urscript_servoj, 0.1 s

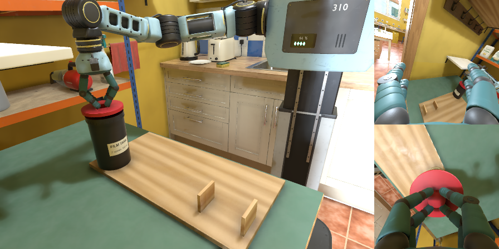R joints 74 60 -57 63 74 -103 34, 527 -494 214, 0 0 -100, 81 -58 0, 9, tips 19 -13 130, 19 12 130, -19 13 130, -19 -13 130. L joints 43 44 -7 135 -116 62 -51, 486 122 507, 75 -65 -7, -59 -72 35, 112, tips 19 66 131, 19 -66 131, -19 -66 131, -19 66 131. Torso joints 774. Base. Camera 921 17 410, -78 -47 -42, -50 87 -5
servoj([1.2954, 1.0423, -0.9939, 1.0981, 1.2857, -1.8007, 0.6018]) # right
rq_move(234) # right
set_thumb([0.019, -0.013, 0.130]) # right
set_index([0.019, 0.012, 0.130]) # right
set_middle([-0.019, 0.013, 0.130]) # right
set_ring([-0.019, -0.013, 0.130]) # right
servoj([0.7579, 0.7664, -0.1284, 2.3504, -2.0309, 1.0905, -0.8868]) # left
rq_move(0) # left
set_thumb([0.019, 0.066, 0.131]) # left
set_index([0.019, -0.066, 0.131]) # left
set_middle([-0.019, -0.066, 0.131]) # left
set_ring([-0.019, 0.066, 0.131]) # left
set_torso([0.774])
set_base([0.000, 0.000, 0.0000])

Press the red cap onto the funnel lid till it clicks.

servoj([1.2964, 1.0426, -0.9930, 1.1020, 1.2861, -1.8033, 0.6055]) # right
rq_move(255) # right
set_thumb([0.019, -0.006, 0.128]) # right
set_index([0.019, -0.001, 0.124]) # right
set_middle([-0.019, 0.003, 0.126]) # right
set_ring([-0.019, 0.001, 0.125]) # right
set_base([0.000, 0.000, 0.0001])
